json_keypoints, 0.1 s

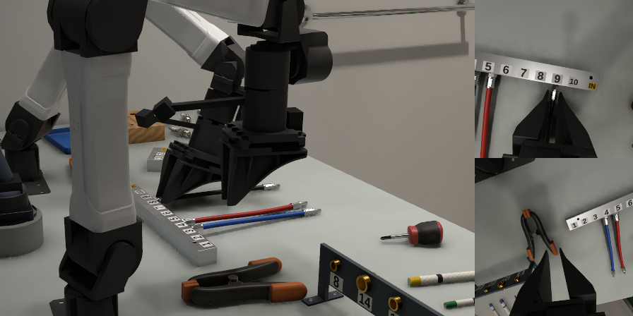R 266 -209 919, -2 0 -100, 7 100 0, 21. L 258 67 824, -38 -8 -92, -12 99 -4, 19. Camera -97 -1124 1278, 36 88 -30, 93 -37 2
{"right": {"points": [268.9, -209.2, 1039.2, 264.7, -229.5, 919.2, 267.7, -188.7, 919.2]}, "left": {"points": [303.6, 76.7, 934.3, 255.9, 86.4, 822.8, 260.4, 47.6, 824.4]}}

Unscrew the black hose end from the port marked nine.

{"right": {"points": [268.9, -209.2, 1039.2, 264.8, -229.6, 919.2, 267.7, -188.6, 919.2]}, "left": {"points": [299.3, 120.4, 923.8, 257.7, 87.2, 814.5, 262.1, 52.1, 830.4]}}
